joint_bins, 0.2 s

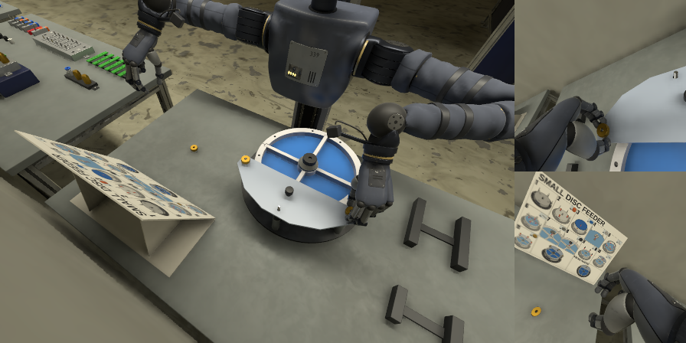R joints 114 83 -87 127 78 -89 55, 439 -351 242, 0 0 -100, 98 -20 0, 36, tips 15 21 124, 24 72 125, 6 72 125, -10 40 66, -22 39 60. L joints 103 72 -99 133 58 -85 85, 462 299 132, 0 -1 -100, -92 -39 0, 24, tips 15 -28 124, 24 -67 125, 6 -66 125, -10 -40 66, -22 -39 59. Torso joints 602. Base. Camera 815 230 641, -52 -30 -80, -51 86 1

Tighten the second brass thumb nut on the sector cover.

129 128 128 129 128 127 129 95 128 128 128 128 128 128 128 128 128 128 128 128 128 128 128 126 117 130 126 129 106 160 12 128 128 128 128 127 128 128 127 128 128 128 128 128 128 128 128 128 128 128
